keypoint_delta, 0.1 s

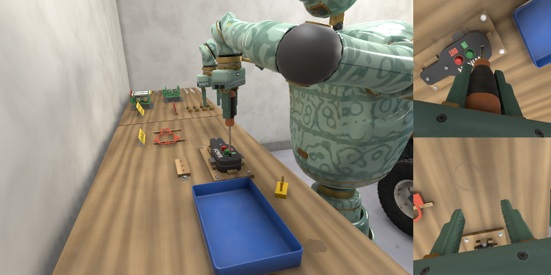R 12 226 1006, 0 100 0, 98 0 22, 50. L 57 177 656, 0 100 0, -53 0 -85, 29. Base. Camera 375, -2 35 93, 100 5 0

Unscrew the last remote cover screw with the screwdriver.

R500500500 L500501500525501522475501479 B500500500
